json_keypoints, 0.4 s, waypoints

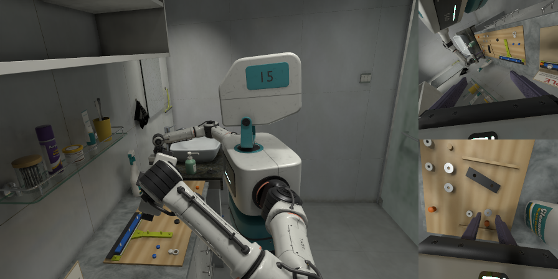R 426 -543 64, 0 0 -100, 97 -24 0, 42. L 382 168 425, 16 -86 -48, 38 51 -77, 128. Base. Camera 296 804 765, -11 -94 -33, -99 13 -7
{"right": {"points": [426.1, -543.2, 184.5, 396.2, -535.5, 64.5, 456.2, -550.5, 64.5]}, "left": {"points": [363.1, 271.2, 483.6, 410.7, 205.5, 368.3, 354.0, 130.5, 482.6]}, "base": [0.0, 0.0, 0.000]}

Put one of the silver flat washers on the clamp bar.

{"right": {"points": [424.5, -541.3, 137.0, 394.7, -533.6, 17.0, 454.6, -548.7, 17.0]}, "base": [0.0, -0.1, 0.000]}
